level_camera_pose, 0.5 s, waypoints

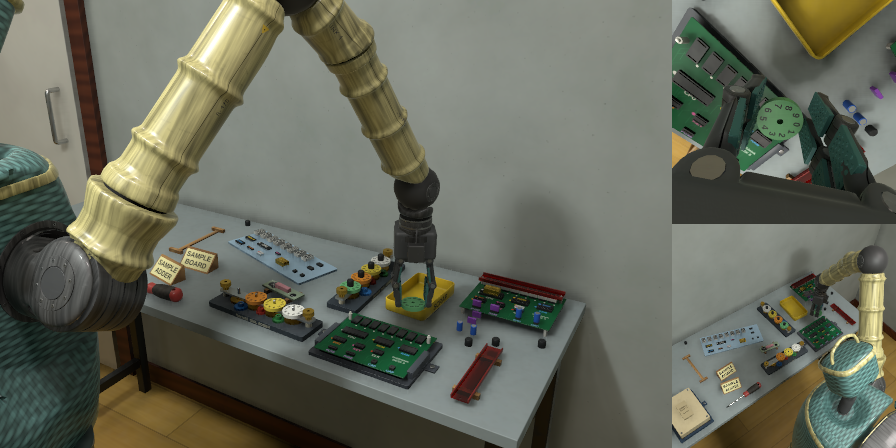R 154 619 1139, 1 100 1, 100 -1 -5, 47. Base. Camera 715, 0 38 93, 100 0 0
R539655535501600501600499495047 B500500500

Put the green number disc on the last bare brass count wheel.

R491655551501600501592499539039
